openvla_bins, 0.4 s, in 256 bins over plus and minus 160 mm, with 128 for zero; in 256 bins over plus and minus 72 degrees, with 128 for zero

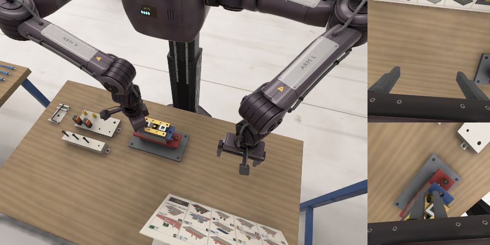R -165 18 808, 2 49 87, -45 -77 45, 15. L 178 119 714, 3 49 87, -95 -25 17, 110. Base. Camera 857, -3 -49 -87

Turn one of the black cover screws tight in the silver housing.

132 131 126 126 87 55 34 128 128 128 128 128 128 255 128 128 128
